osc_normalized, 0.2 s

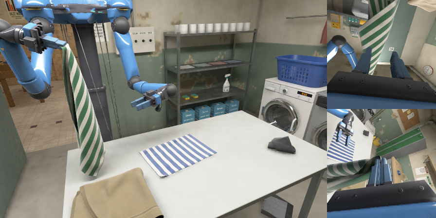R 524 -107 1429, 36 89 -28, 43 11 90, 2. L 507 164 1120, 21 -96 -16, 98 22 0, 45. Base. Camera 1386 -47 1476, -85 35 -39, 39 92 -3

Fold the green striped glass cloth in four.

[-0.024, -0.010, -0.001, -0.074, -0.107, 0.161, 1.00, 0.013, 0.014, 0.008, 0.002, -0.001, -0.050, 0.03, 0.000, 0.000, 0.000]
